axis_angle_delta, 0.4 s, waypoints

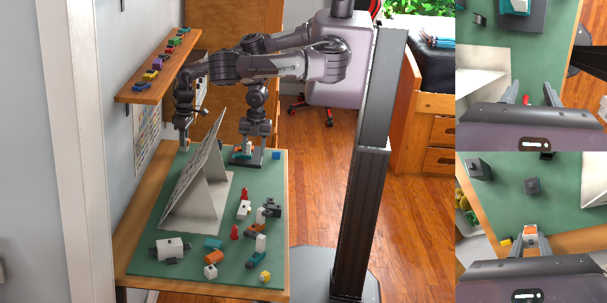R 604 -119 57, 0 0 -100, 4 100 0, 27. L 297 50 139, 0 0 -100, -100 -5 0, 51. Base. Camera 95 1689 954, 16 -88 -45, -98 -20 4

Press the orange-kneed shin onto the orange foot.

right position: -4.0 -2.3 0.2; rotation: 0.01 0.02 1.00 20.2; gripper: 2.2
left position: 0.0 -0.1 0.0; rotation: 1.00 -0.07 -0.07 0.1
base: 0.0 0.0 0.0
